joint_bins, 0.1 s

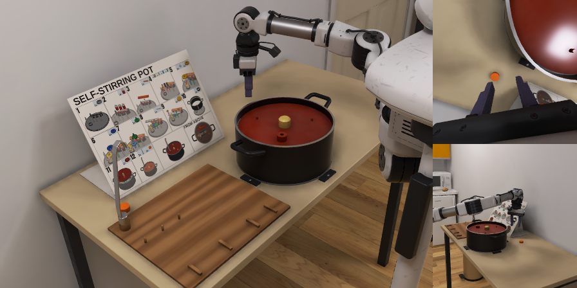R joints 45 106 -90 71 106 -95 -18, 842 -84 139, -1 1 -100, -71 71 1, 43. Torso joints 540. Base. Camera -193 831 835, 67 -50 -54, -63 -78 -6

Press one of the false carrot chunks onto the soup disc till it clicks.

123 121 123 119 123 133 128 99 129 128 128 128
